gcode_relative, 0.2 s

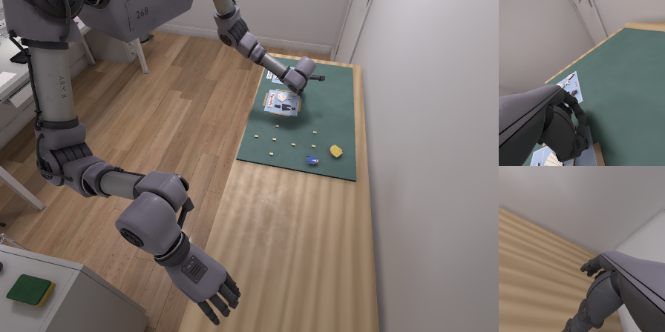R 487 -386 1040, 0 0 -100, 100 0 0, 96, tips 15 -12 123, 26 105 124, 5 106 125, -16 106 122, -40 102 103. L 270 563 840, 0 0 -100, 49 -87 0, 0, tips 15 -40 108, 21 -49 109, 5 -44 66, -12 -41 59, -27 -39 53. Base. Camera 627 -488 1654, -31 53 -79, 84 53 3

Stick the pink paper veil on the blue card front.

T2 G91 G1 X3.1 Y0.7 Z-5.3 A-0.1 B0.0 C0.5 S0.0
T2 M100 (little) 0.0 0.0 1.3
